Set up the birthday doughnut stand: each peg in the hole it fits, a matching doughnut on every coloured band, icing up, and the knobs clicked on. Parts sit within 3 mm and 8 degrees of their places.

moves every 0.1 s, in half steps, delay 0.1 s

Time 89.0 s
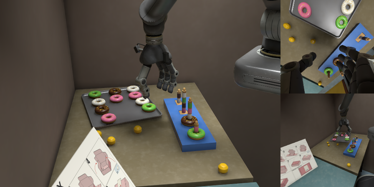C523 R504616526502600500576498565070t500452676i530546678m500546678r470545678e566476498

R397534526
R399534527
R399536527500500504500
R400540525
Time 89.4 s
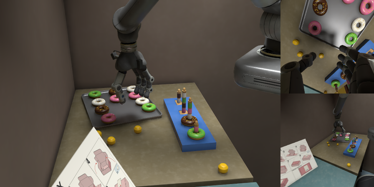C523 R482624532501600501576499565070t500452676i530546678m500546678r470545678e548490500

R404544525
R419548520
R436548516
R462540509
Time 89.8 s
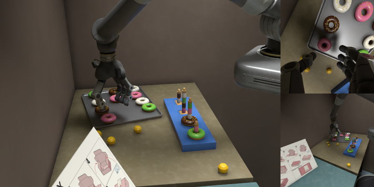C523 R464634537501600501576499565070t500452676i530546678m500546678r470545678e535506504

R488528504
R499514502
hold
hold
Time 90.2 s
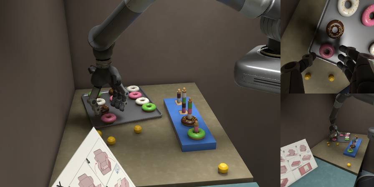C523 R462638537500600501576499565070t500452676i530546678m500546678r470545678e533509505

hold
R500506500
R500516500
R500530500498500499500
R500538500
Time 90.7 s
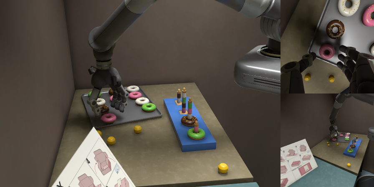C523 R462640537500600500576500565070t500452676i530546678m500546678r470545678e532511505

R500534500
R500522500
R500510500
R500504500
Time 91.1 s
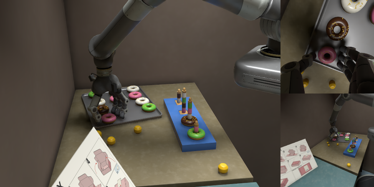C523 R462647537501600500576500565070t500452676i530546678m500546678r470545678e530514506

R500502500
hold
Rt500504500i500496500m500496500r500496500
Rt500505500i500495500m500495500r500495500
Rt500505500i500495500m500495500
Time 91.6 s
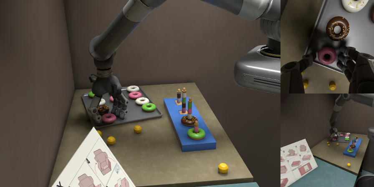C523 R462647537500600500576500565066t500454676i530543678m500543678r470543678e530515506

Rt500505500i500495500m500495500r500495500
Rt500505500i500495500m500495500r500495500
Rt500501500i500499500m500499500r500499500
Rt500504500i500498500m500498500r500499500
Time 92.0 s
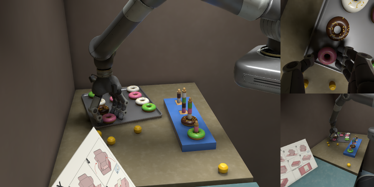C523 R462647537500600500576500565058t500458676i530538679m500540678r470538678e530515506

Rt500503499i500499499
Rt500504499i500498499m500497499r500499500
Rm500496499r500498500
Ri500499500
hold
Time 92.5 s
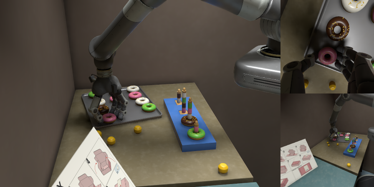C523 R462647537500600500576500565056t500460676i530536678m500539678r470537678e530515506

hold
R500488500t500503500i500499500
R503476499
R516468493500502500500
R532464485500508500500
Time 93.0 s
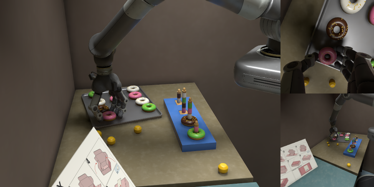C523 R463643537500600500577500564055t500461676i530536678m500539678r470537678e532511505

R552460471500518500500
R571458461501528498500
R581460459501532498500i500499500m500495500r500499500
R581464457500534500500
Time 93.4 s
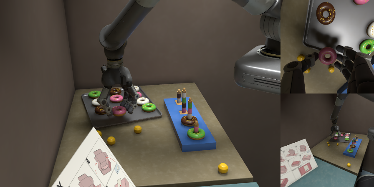C523 R475635530500600500586500551055t500461676i530536678m500539678r470537678e539501499

R584468456501536498500
R584470456501536498500
R582472455501536498500
R584472456501534498500
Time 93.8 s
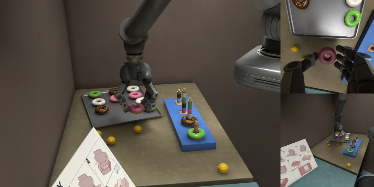C523 R493628520499600500597501526054t500461676i530535678m500538678r470536678e553489491

R584470456501534498500
R584470456501536498500
R584472456501536498500
R581472457501534498500
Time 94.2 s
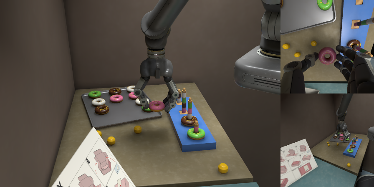C523 R514621508499600501600501495054t500461676i530535678m500538678r470536678e574476484

R582474455499534497500
R584480456499536497500
R584488456501534498500
R579496458501532498500e561476515
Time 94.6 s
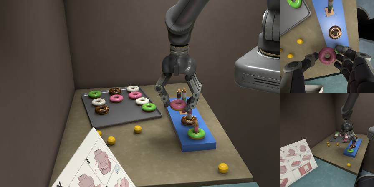C523 R533617498500600500595500469054t500461676i530535678m500538678r470536678e591469484

R563514467501524498500e528486515
R543530478501512498500
R520532488
R506526496498502499500
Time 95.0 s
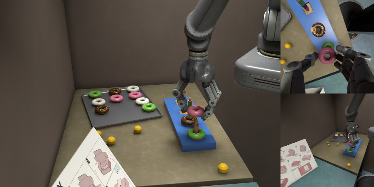C523 R543622493500600501591500458054t500461676i530535678m500538678r470536678e594468484

R500514500
hold
hold
hold
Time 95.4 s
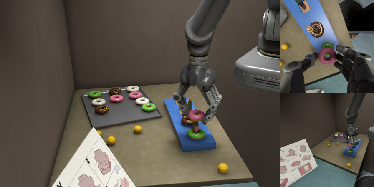C523 R543623493500600500590500457054t500461676i530535678m500538678r470536678e592469484

R500510500500498500500
R500524500
R500538500
R500544500
